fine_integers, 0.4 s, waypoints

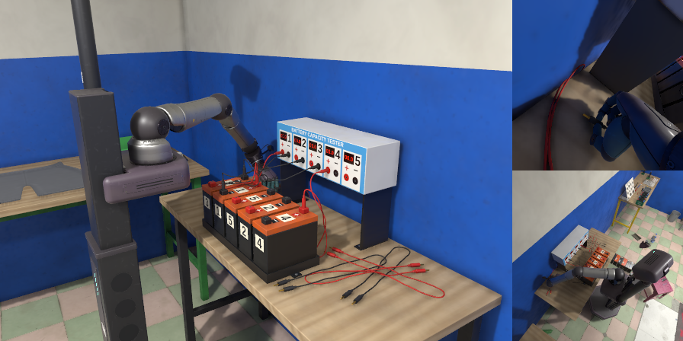R 639 220 825, 7 1 -100, 13 -99 0, 0, tips 17 36 105, 19 56 108, 6 45 63, -10 43 56, -22 42 51. Base. Camera -305 -1214 1502, 49 81 -32, 85 -52 -2
63894,22030,82495,-31310,-2009,-1142,0,1736,3636,10505,1882,5570,10757,627,4512,6263,-1011,4253,5597,-2186,4195,5060,0,0,0

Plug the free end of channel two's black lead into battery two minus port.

63773,21844,92767,-31222,-5800,-537,0,2086,5859,9047,2403,3458,9157,628,4432,6305,-1009,4349,5551,-2148,4194,5048,2,0,1
